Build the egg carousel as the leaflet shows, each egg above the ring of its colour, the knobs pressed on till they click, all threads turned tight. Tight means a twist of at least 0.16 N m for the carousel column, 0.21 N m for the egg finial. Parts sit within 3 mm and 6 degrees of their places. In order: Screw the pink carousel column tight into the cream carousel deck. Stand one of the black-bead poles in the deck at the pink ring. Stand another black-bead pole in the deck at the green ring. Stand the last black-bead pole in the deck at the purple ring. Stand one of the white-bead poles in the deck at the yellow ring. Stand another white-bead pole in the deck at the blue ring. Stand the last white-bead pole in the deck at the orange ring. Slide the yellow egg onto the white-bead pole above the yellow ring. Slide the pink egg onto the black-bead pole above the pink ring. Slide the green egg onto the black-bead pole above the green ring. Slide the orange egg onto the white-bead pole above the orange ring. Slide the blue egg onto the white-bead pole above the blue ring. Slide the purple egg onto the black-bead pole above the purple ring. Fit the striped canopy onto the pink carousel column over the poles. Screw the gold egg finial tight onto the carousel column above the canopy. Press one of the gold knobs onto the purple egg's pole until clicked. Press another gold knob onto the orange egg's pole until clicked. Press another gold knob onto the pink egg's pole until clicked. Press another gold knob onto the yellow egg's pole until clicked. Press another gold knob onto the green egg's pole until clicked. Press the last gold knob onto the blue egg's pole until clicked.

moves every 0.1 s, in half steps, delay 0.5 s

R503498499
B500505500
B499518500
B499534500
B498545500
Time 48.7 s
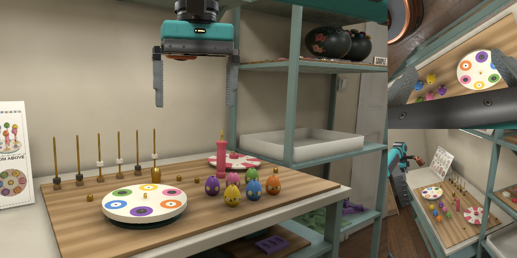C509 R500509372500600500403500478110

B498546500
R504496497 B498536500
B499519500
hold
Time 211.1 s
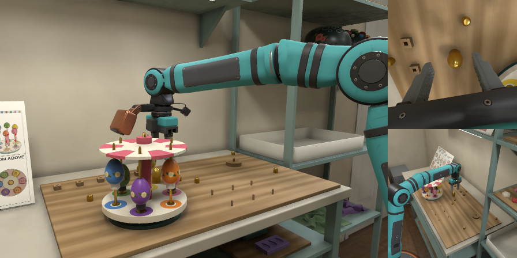C509 R474558471500600500565500424058

R481516479500500500490
R477546475
R479572479
R489580486
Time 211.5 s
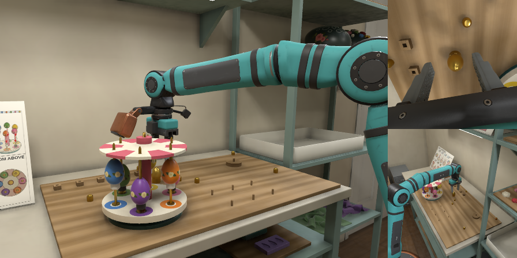C509 R474559471500600500565500424058

R497568492
R500542496
hold
hold
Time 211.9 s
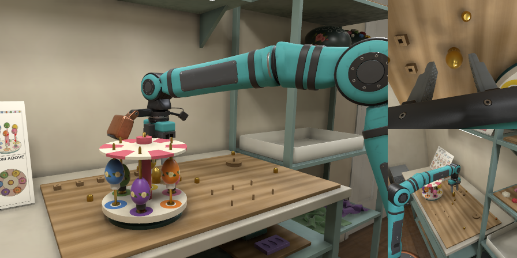C509 R472562469500600500565500424048

R503498499500500500478
hold
hold
hold
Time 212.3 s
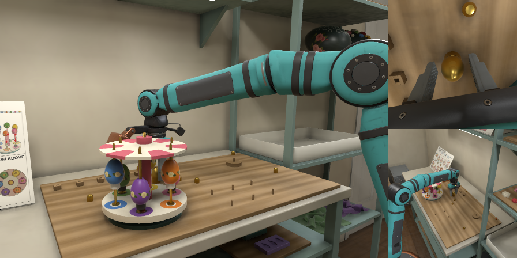C509 R470574468500600500565500424048

hold
R501496498500500500494
hold
hold
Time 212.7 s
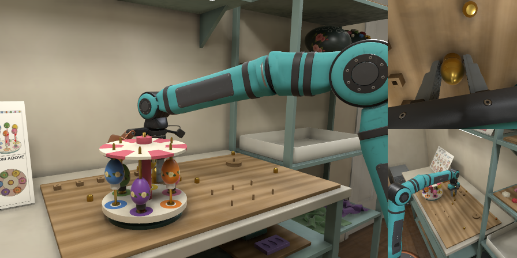C509 R470575468500600500565500424031

R503478499
R504454497
R502414496
R501380494502498501500
R497354492
R497340487500494500500
R493338479500490500500
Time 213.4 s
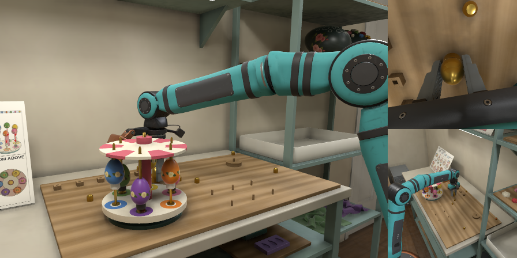C509 R470573468500600500565500424030

R488348467500484500500
R481380448500478500500
R477416426500468500500
R480446396500456500500
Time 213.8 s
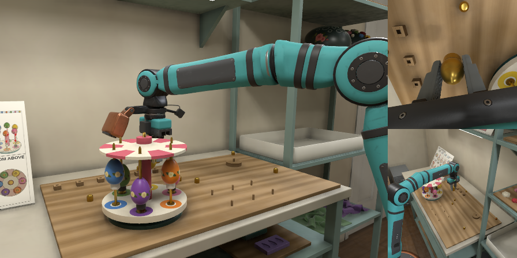C509 R470555467500600500566500425030

R489460369500444500500
R506464351500436500500
R518466344500432500500
R528470346498434499500
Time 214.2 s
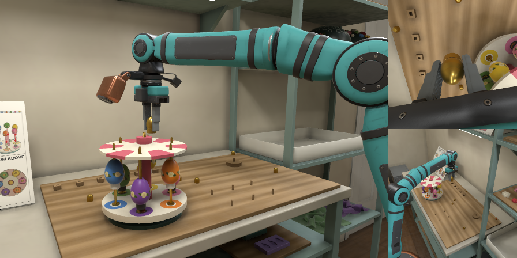C509 R467531460500600500574500433030

R531476354498438499500
R527492384498452499500
R521506419498466499500
R512510454
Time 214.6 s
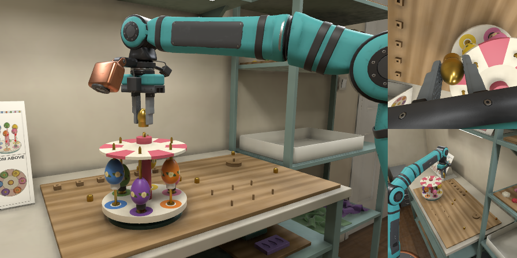C509 R465526441500600501590501457030

hold
hold
hold
hold
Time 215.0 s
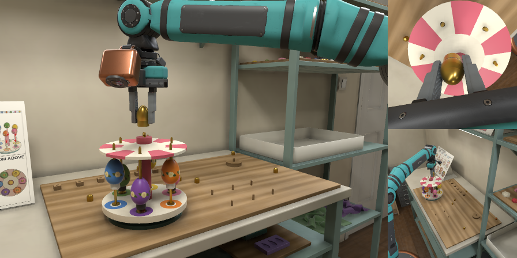C509 R470523419500600501599500488030

hold
hold
R505498498
R505500498
R505504498
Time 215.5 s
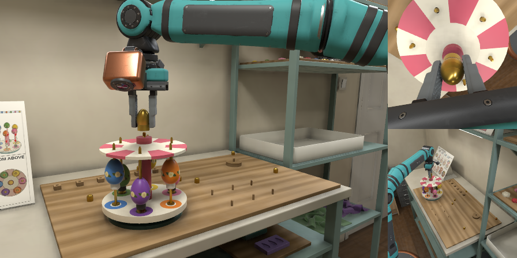C509 R470525415500600500600500493030

R504506497
R503508499
R503508499
R503508499
R503508499
R504506497
hold
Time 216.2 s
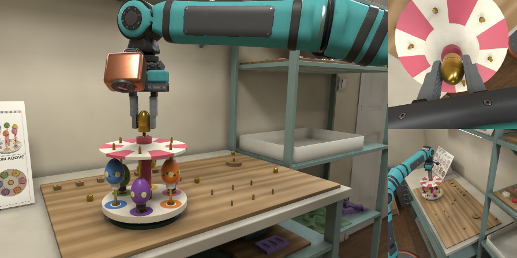C509 R471526415500600500600500493030

R503496499
hold
hold
hold
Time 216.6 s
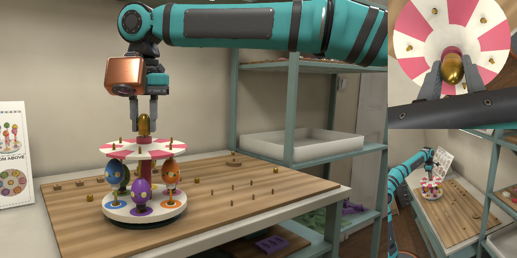C509 R471527415500600500600500493030

hold
hold
R504498497500542500508
R504498497500584500500
R504498497502622501500
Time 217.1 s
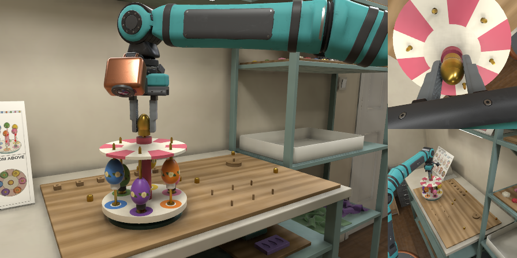C509 R471527415500600500600500493030

R503498499502634501500
R503498499502638501500
R503498499500634500500
R504498497499610502500
R504498497502582501500
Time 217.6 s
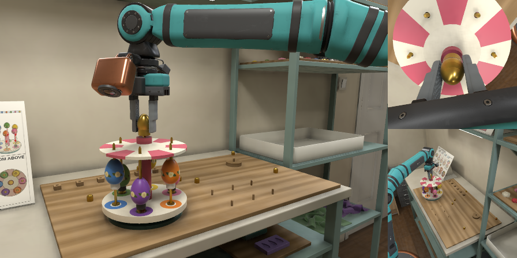C509 R471527415500600500595500468031

R504498497502558501500
R503498499502548501500
R503498499500546500500
R503498499500550500500
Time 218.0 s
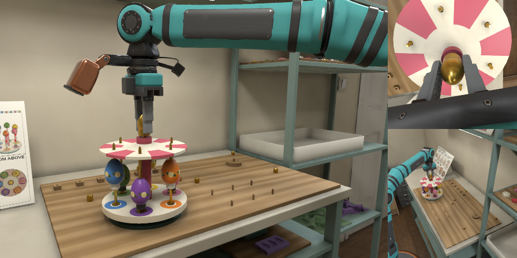C509 R471527415501600500547500411031

R504498497500574500500
R504498497502602501500
R504498497502624501500
R504498497500630500500
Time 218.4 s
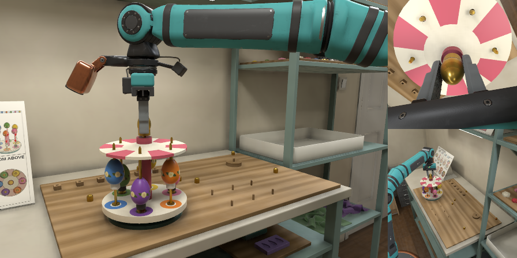C509 R471527415500600500513500401031

R504498497500608500500
R504498497501582498500
R504498497501560498500
R504498497501550498500
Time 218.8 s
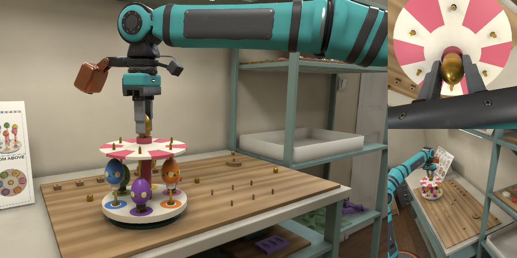C509 R471527415500600500461500408031

R504498497500546500500
R504498497500550500500
R504498497500574500500
R504498497501602498500
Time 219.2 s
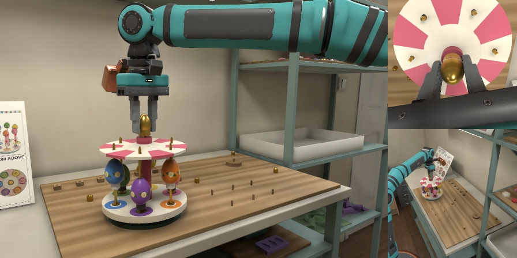C509 R471527415500600500422500438031

R504498497501624498500
R504498497501634498500
R504498497500638500500
R504498497500634500500
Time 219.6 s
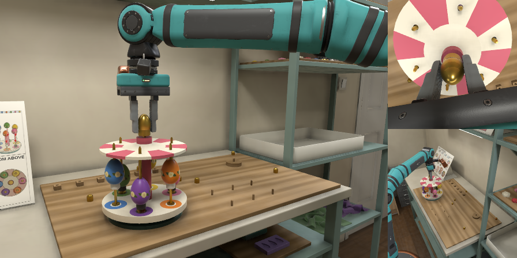C509 R471527415500600500407500462031

R504498497500610500500
R504498497498580499500
R504498497498558499500
R504498497498548499500
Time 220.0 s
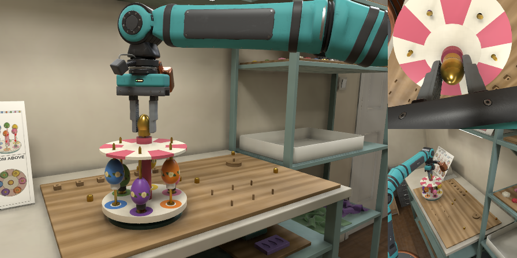C509 R471527415500600500404500528031

R504498497500546500500
R504498497500550500500
R504498497500574500500
R504498497498596499500
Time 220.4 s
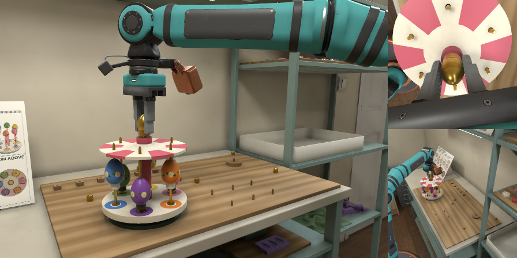C509 R471527415500600500436500577031

R504498497498582499500
R504498497498550499500
hold
hold
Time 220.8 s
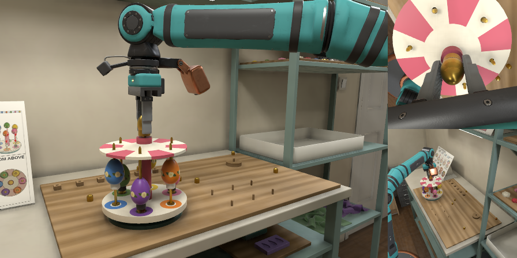C509 R471527415500600500460500592031

hold
hold
R504498497500498500510
R504498497500498500508
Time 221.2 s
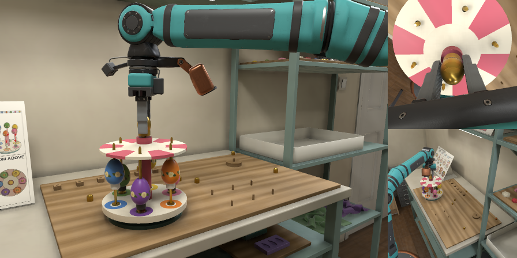C509 R471528415500600500500500600031

hold
hold
R501498498500476500500
R501498498500434500500
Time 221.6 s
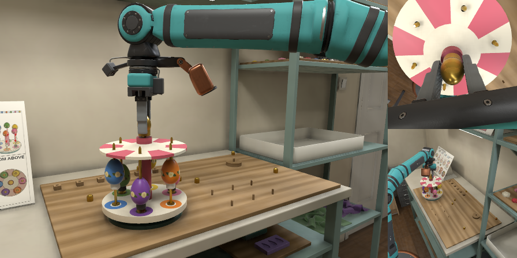C509 R471528415500600500501500600032

R503498499500392500500
R503496499500366500500
R503496499500358500500
R503496499500356500500
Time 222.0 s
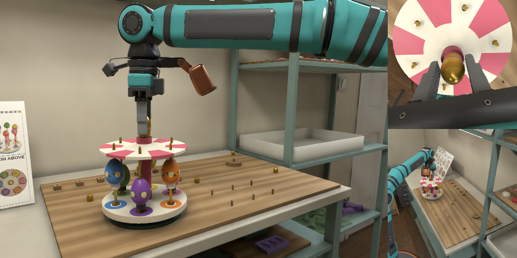C509 R471528415500600500499500600039

R503498499500356500500
R504498497500356500500
R504496497502356501500
R504496497501356503500
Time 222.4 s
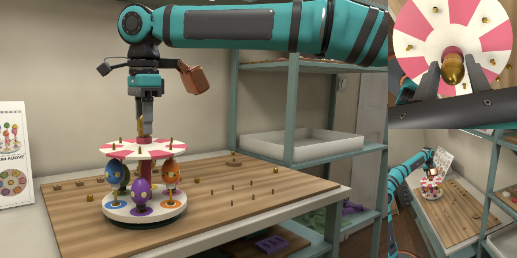C509 R471528415500600499446501584039

R503496499499356502500
R503498499499356502500
R501498498500356500500
R501498498500356500500
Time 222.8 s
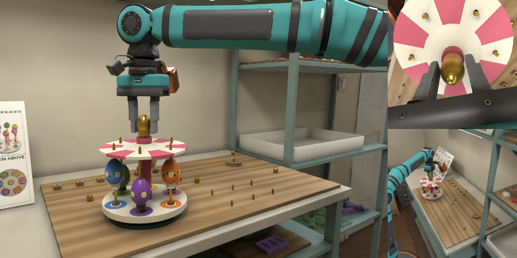C509 R471528415501600499402501519039

R504496497500356500500
R503496499499356502500
R503496499499356502500
R503496499499356502500
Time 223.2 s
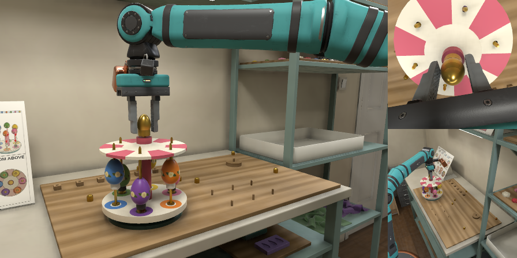C509 R471528415501600500418500442039

R503498499500356500500
R503498499500356500500
R503498499500356500500
R503496499498356499500
